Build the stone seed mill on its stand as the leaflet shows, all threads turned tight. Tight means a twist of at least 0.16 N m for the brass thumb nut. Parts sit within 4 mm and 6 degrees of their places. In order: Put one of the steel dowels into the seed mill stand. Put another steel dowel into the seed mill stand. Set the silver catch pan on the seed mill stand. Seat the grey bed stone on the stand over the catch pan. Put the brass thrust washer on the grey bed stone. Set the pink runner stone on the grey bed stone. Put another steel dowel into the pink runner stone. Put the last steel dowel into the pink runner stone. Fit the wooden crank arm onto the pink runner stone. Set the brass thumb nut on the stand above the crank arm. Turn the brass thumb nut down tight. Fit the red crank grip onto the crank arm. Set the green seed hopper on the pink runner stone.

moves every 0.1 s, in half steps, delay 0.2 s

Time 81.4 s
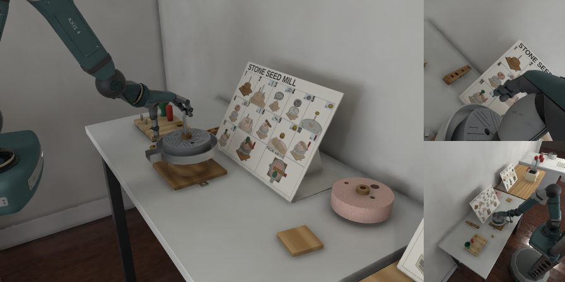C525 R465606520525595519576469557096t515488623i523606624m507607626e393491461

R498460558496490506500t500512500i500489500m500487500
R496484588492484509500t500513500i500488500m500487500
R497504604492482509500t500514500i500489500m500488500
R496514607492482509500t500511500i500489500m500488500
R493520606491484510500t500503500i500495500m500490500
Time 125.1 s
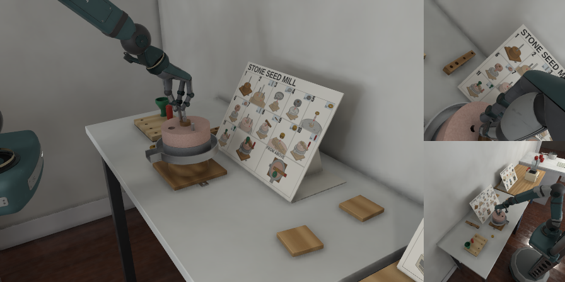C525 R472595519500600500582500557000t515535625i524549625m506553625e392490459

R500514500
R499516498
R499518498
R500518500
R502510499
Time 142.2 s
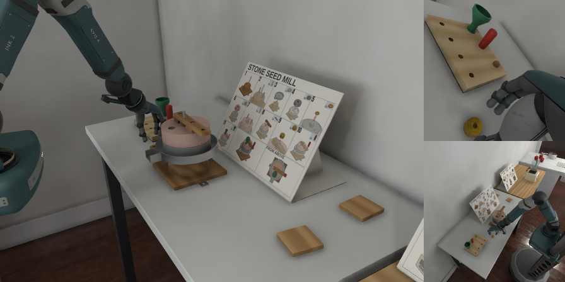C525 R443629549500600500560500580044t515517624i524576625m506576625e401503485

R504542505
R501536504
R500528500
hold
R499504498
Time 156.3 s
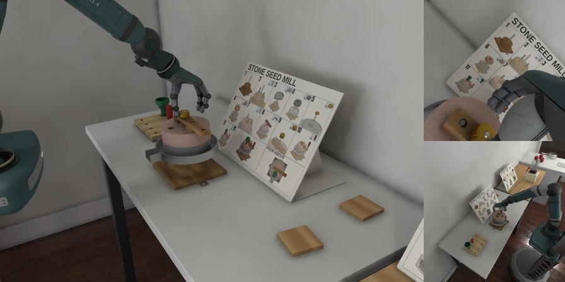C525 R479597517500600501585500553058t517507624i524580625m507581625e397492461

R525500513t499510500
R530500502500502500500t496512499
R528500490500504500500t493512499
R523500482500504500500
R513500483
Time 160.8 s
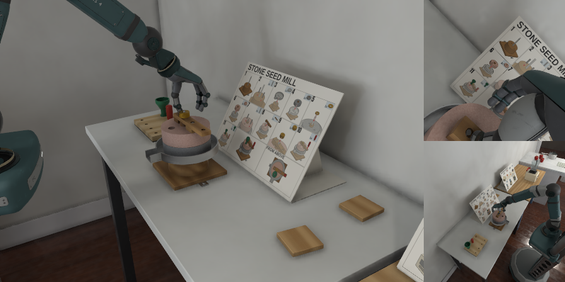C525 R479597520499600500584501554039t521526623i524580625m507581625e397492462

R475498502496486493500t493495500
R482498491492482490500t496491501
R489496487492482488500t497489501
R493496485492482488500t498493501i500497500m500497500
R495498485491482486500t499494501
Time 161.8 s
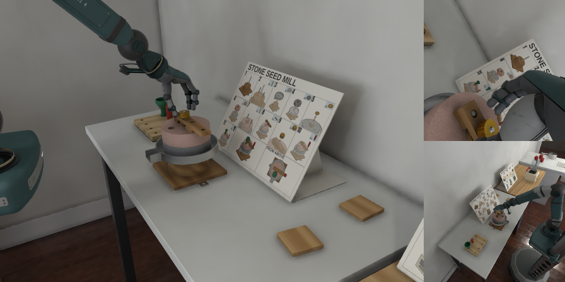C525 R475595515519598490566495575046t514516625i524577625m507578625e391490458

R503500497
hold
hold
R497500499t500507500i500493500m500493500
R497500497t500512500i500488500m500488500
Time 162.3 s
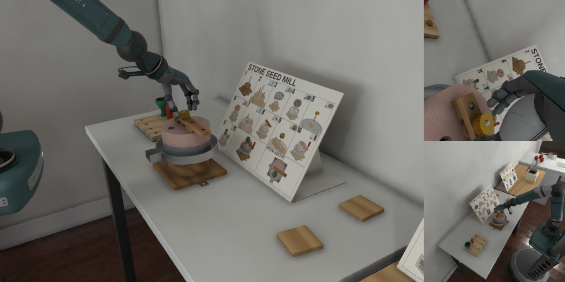C525 R476595513525596487561495579046t515516625i524577625m507578625e391490457

R497500497t500512500i500488500m500488500
R499502498t500511500i500489500m500488500
Rt500503499i499499499m500498499
R500504500t502517494i498494497m499494496
Rt503530487i498488495m499488493
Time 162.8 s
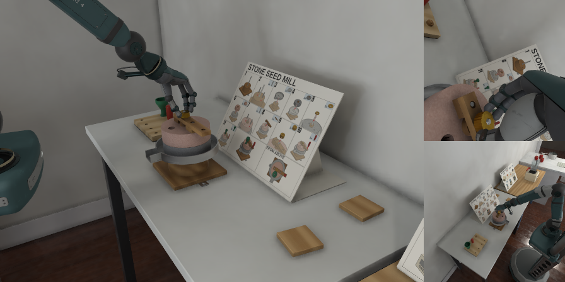C525 R475595513525596487561495579024t515526625i524565626m507565626e390490457

R500504500t504535484i498484494m499485492
R503502501504508505500t504533486m500485494
R504502501510516509500t504534485i497482494m500484493
R504502501513522513500m500485494
R504502499513524515500t504534485
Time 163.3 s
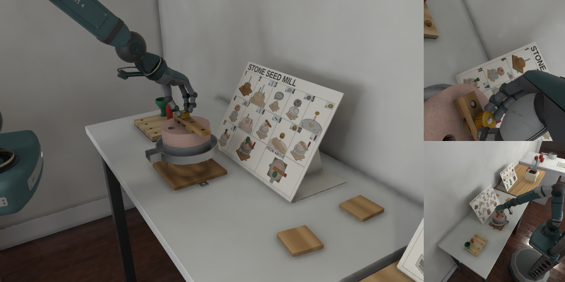C525 R475596513521597489566494575020t515529624i524565624m506564624e391490457

R504502499513524515500
R504502499515524512500
R505502496515524512500
R505502496515526512500t509535484
R504502494516526511500
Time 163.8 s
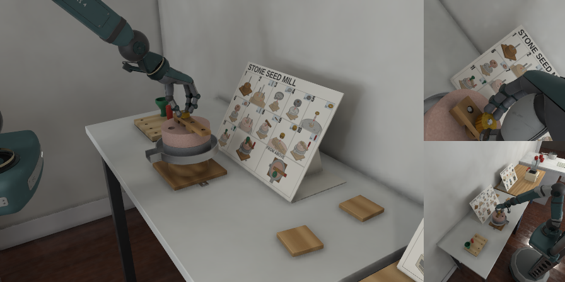C525 R475596513508600499581494558020t510529623i524563624m507565624e391490457

R504502494518526509500t512535485
R504502494518526509500
R504502494518526509500
R504502494518526509500t514534485m498483494
R504504492520526508500
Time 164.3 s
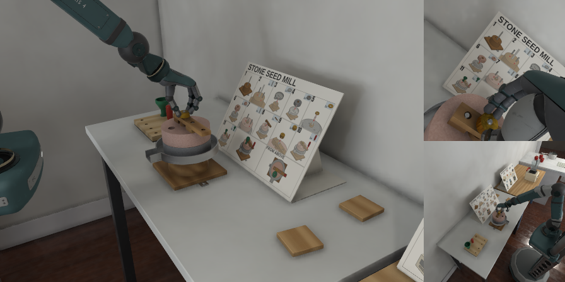C525 R475596513501599513592494538020t509530623i524563625m507565624e391490457

R504504492521526506500
R504504492521524506500
R504504492518522504500t516533485m500484493
R502506493516520505500t512525491i498489496m500488495
R503506495509512503500t504509498i500499500m500496498
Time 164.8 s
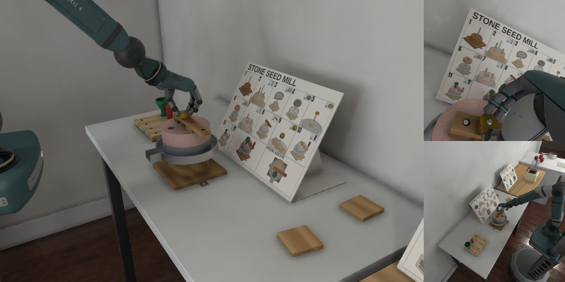C525 R475595512501595531598494517017t509530623i524560623m506565625e390489456

Rt500499500i501504501m499501500
R503504497501502502500t500496500i500506501m499503500
Rt500495500i500509501m499504500
Rt504490501i501515502m500508500
R504504499t505492501i500516502m501505500
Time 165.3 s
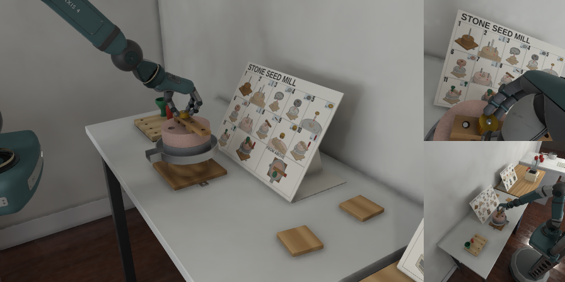C525 R475595512502594535599494511024t508527623i524563624m505568625e390489455

Rt505495501i500508501
Rt503499500i499500500
Rt502501500
R500498500i500497500
R500496500493492498500
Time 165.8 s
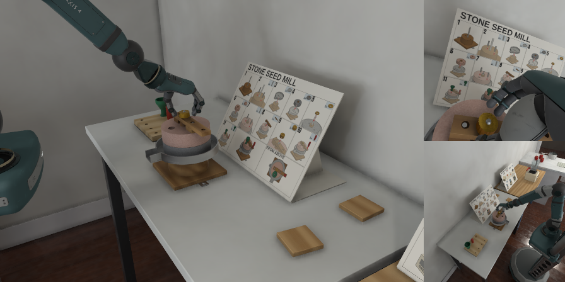C525 R476596512501594535599495511039t514520624i524575625m506573625e391489456

R501496502484484497500i500499500
R501498504482480497500
R499498504480478496500
R499498504482476496500
R499500503481476494500
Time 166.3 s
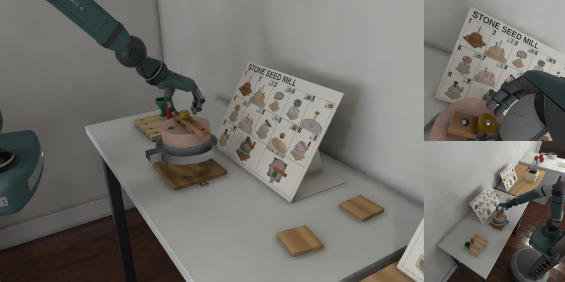C525 R476595512499597522597495526038t514521624i524573625m506573625e391489456

R499500503483476493500
R499500504483476493500
R499500504483476493500
R499500503484476491500
R499498503486476490500
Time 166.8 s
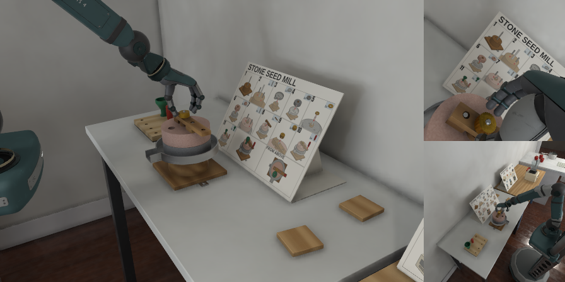C525 R476595513503600506588495547038t514521624i524573625m506573625e392490457

R497498503486476490500
R497500503486476490500
R499502503485476488500
R498500501485476488500
R496500501487476487500t501505500i500494500m500494500
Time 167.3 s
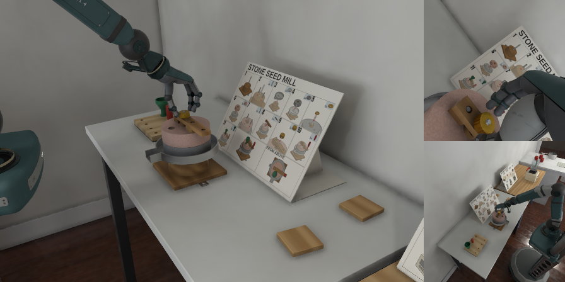C525 R476595513513599494575494566038t514521624i524573625m506573625e391490457

R496500501489478487500t501511500i500488500m500488500
R496502501490482489500m500488500
R498502501494490494500t500508500i500494500m500495500
Rt500504499i499495499m500498499
R500504500t502519494i498489496m500492496
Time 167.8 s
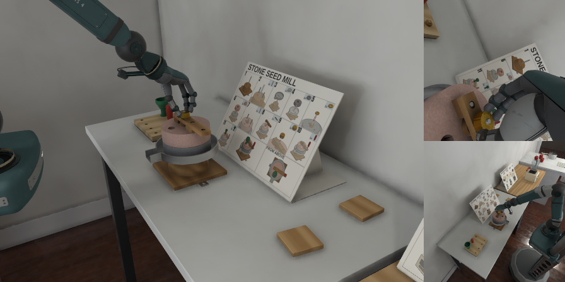C525 R475595513525596487561495579023t515527625i524566626m506564626e390490457

Rt503532487i497482493m499485493
R498504501t504536484i497480492m499484492
R498506501501502502500t504537483i497479492m499484492
R500504500504508505500t505536484m500484493
R502504499508516510500
R502504499511520513500t505534485i496480493m500485494
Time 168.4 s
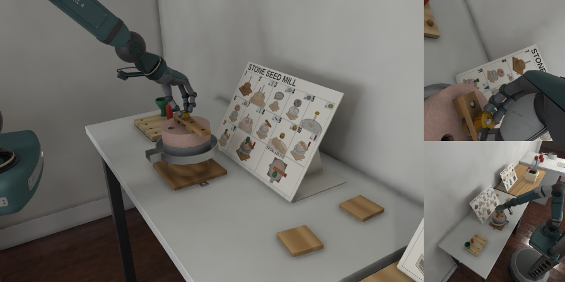C525 R475596513524596488562494578019t514529624i525564625m505562624e391490457

R502506499513524515500t505532486i496481493m499486494
R501506497513524515500t506530488i496483494m499487495
R503504497513524515500t507528489i497485495m499488496
R503504497515524514500t509527490i497486495m500488496
R503504495515524512500m500488496
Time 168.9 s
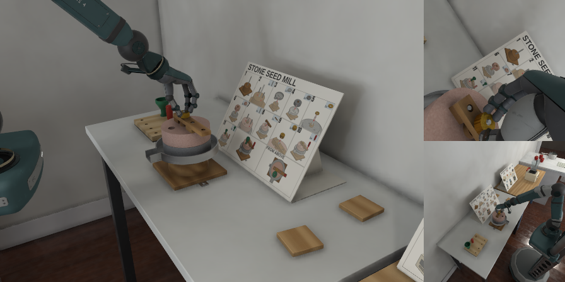C525 R475596513512599495576494565020t511528624i524563625m506563624e391490457

R501504496515524512500t511526491i498487496
R501504496516526511500
R501504496518526509500t513526491
R501504496518524509500
R501504496518524509500t515524492i496487495
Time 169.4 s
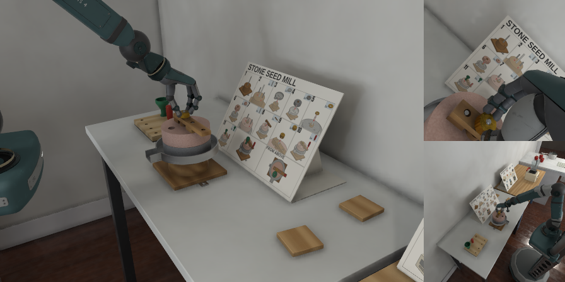C525 R476596513503600507589494546019t508529623i525563626m507563625e391490457

R503504495518524509500
R503504495517522507500t515524492
R502504493515520506500
R503504495509514503500t513526490m499486494
R501506496
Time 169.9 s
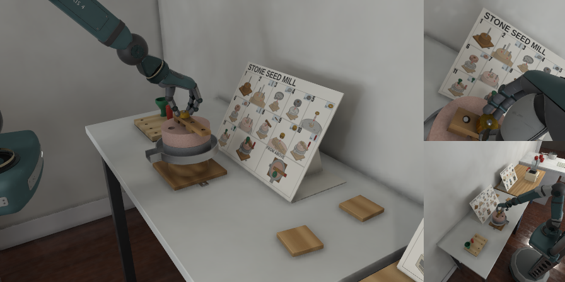C525 R475596513500598522596494527020t512528624i525562625m507564625e391490456

Rt513527490i497487495
R501504497501502502500t513529489i497486495m499485494
Ri496485495
Rt513530488m499484493
hold
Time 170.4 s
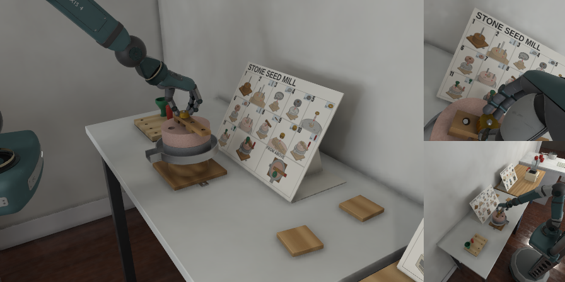C525 R475596513500597525597494524020t513528624i525562625m507564625e391489456

Ri497485494
Rt510523493i498489496m499488496
Rt503508498i499496499m500496499
Rt499499500i500501500m500501500
R503502495t500497500i499503500m500503500
Rt500495500i499505500m500505500
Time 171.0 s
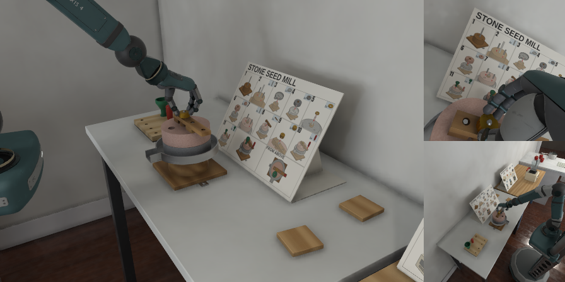C525 R475596513500597525597494523022t513527624i525563626m506565625e391489456

R501500497t502492500i500511500m500509500
R501498497i499510499m500506500
R502496499t502497500i500506499
R500496500i499500500
R500498500t500501500i500498500
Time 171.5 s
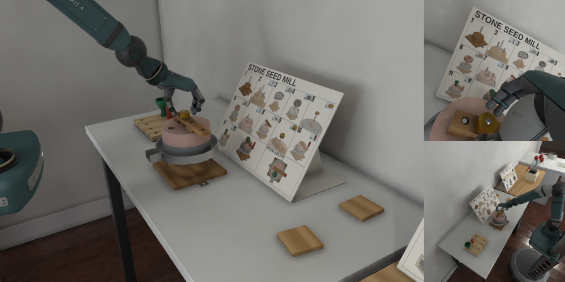C525 R476595512500597525597495523040t515519624i524575625m506573625e391489456

hold
hold
R500480500
R499460509500498500500i500501500m500499500
R489460542497488499500t501505500i500498500m500497499
R479474577494478500500t501500500i500501500m500499500
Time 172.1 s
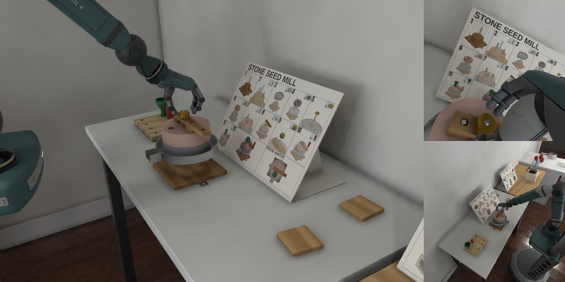C525 R476592513500597525597495523038t515520624i524573625m506573625e388489455

R474492599493472498500t501507499i500497500m500497499
R471508609493470498500t500499500i500499500m500501500
R469516609493468498500i500499500
R470522611492468496500
R470526611492468496500
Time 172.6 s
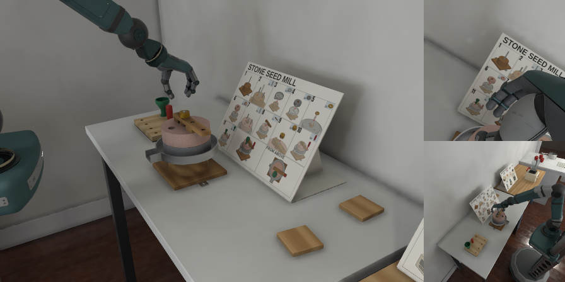C525 R470589534496598519590495544032t516524624i524571625m506571625e392491463

R467530610492470496500
R467532608492470496500
R469534608492470494500
R470536607494472494500
R470538607494474496500
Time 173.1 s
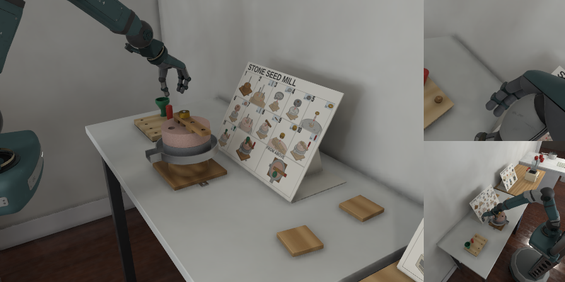C525 R462596562495599509573498568035t515522624i524572625m506572625e399500480

R469540603494476496500
R469542601496476495500
R471544596496478495500
R474544587497482497500
R481540563499488498500
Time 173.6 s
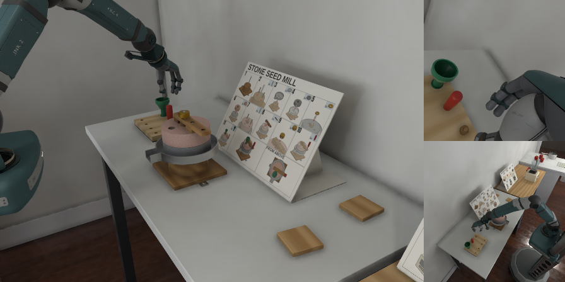C525 R455607589498600502555500584035t515522624i524572625m506572625e403514498

R489530535501494497500
R494516515
R497506505500498500500
R499500503500500500500
R500500500
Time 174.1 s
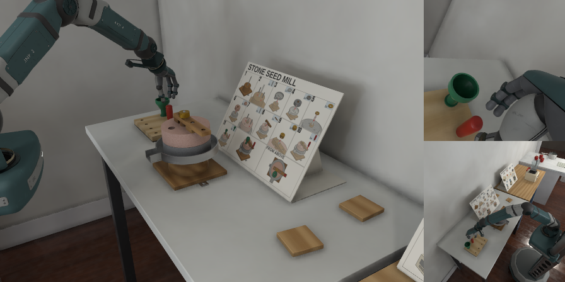C525 R452615601500600500548500588035t515522624i524572625m506572625e404522505

hold
hold
R501512504
R503526508
R503538508
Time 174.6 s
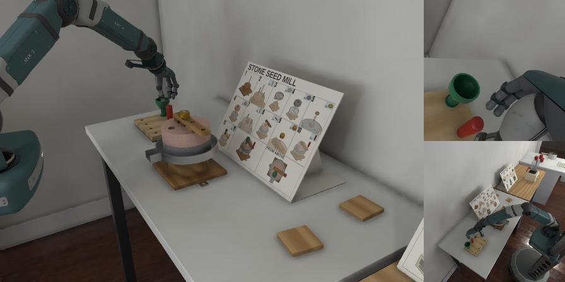C525 R452615601500600500548500588035t515522624i524572625m506572625e404523506

R501544504t500505500i500495500m500495500
R501536502t500511500i500489500m500489500
R500526500i500489500m500489500
R500514500t499500500i499500500m499500500
Rt500505498i499499499m500499499
